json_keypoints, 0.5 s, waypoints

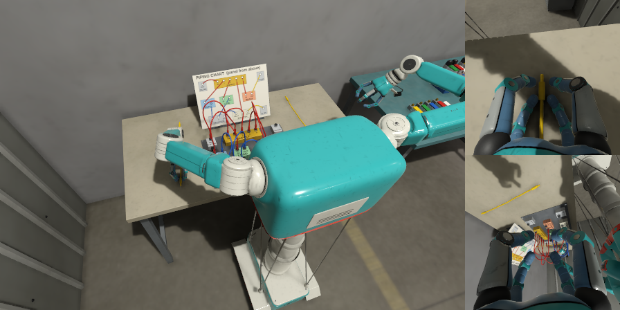R 303 -396 340, 22 48 -85, -39 84 38, 40, tips 0 -26 123, 27 0 123, 0 27 124, -27 0 123. L 367 446 19, -69 14 -71, -37 78 50, 29, tips 0 23 123, 22 0 123, 0 -19 121, -19 0 122. Base. Camera -358 424 1075, 58 -20 -79, -31 -95 1
{"right": {"points": [276.9, -454.2, 442.0, 315.0, -421.3, 329.1, 291.6, -371.3, 351.5], "thumb": [0.0, -26.1, 122.9], "index": [26.9, 0.0, 122.8], "middle": [0.0, 26.9, 123.5], "ring": [-27.0, 0.0, 123.3]}, "left": {"points": [448.8, 429.1, 104.9, 357.6, 464.9, 31.5, 375.5, 426.7, 6.9], "thumb": [0.0, 23.1, 122.8], "index": [22.3, 0.0, 122.9], "middle": [0.0, -19.0, 121.3], "ring": [-19.5, 0.0, 121.6]}, "base": [0.0, 0.0, 0.000]}

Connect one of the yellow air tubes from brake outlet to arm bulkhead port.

{"right": {"points": [276.9, -453.7, 442.1, 315.1, -421.1, 329.0, 291.5, -370.7, 351.6], "thumb": [0.0, -25.8, 122.4], "index": [27.0, 0.0, 122.8], "middle": [0.0, 27.6, 122.9], "ring": [-27.2, 0.0, 122.8]}, "left": {"points": [446.8, 427.8, 99.1, 354.6, 467.8, 27.5, 375.4, 422.6, -1.4], "thumb": [0.0, 23.6, 123.0], "index": [23.4, 0.0, 123.2], "middle": [0.0, -26.7, 124.3], "ring": [-27.0, 0.0, 124.4]}, "base": [-0.1, 0.0, 0.000]}
